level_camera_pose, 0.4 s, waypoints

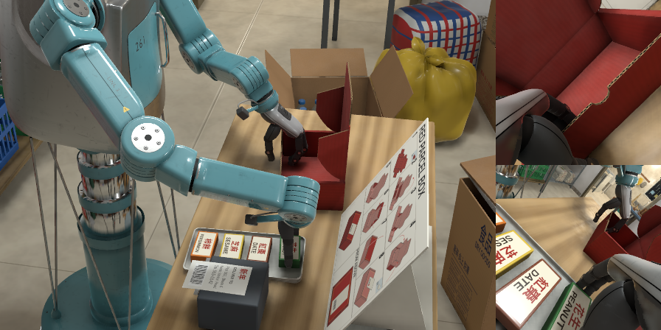R 82 993 1198, 0 100 0, 8 0 100, 76, tips 15 2 125, 21 92 126, 4 93 125. L 79 997 1530, -13 99 1, -99 -13 9, 31, tips 16 -24 124, 21 -70 125, 4 -70 125. Base. Camera 1020, 0 55 83, 100 0 0
R521748550500600500508500600076t500500500i500500500m500500500 L520749633487599501401487509031t500500500i500500500m500500500 B500500500

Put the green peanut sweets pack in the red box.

R520736551500600500516500599061t501511501i500493500m500495499 L520734633487599501401487509033t500502500i500498500m500498500
